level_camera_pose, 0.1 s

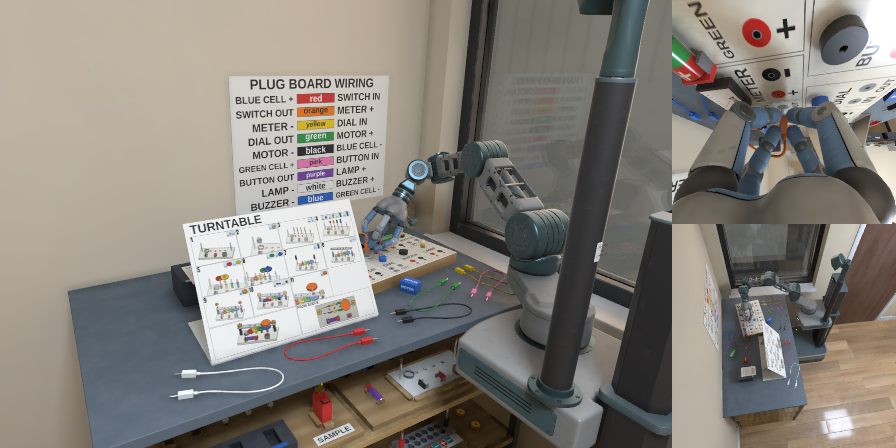R 118 537 1368, -53 77 -37, -11 -49 -87, 17, tips 0 -18 157, 18 0 157, 0 18 157, -18 0 157. Base. Camera 610, 1 33 94, 100 -2 0
R530634592447577463489451413017t500500500i500500500m500500500r500500500 B500500500

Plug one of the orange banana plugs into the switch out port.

R530635592447577463489451413002m500483492r516500492
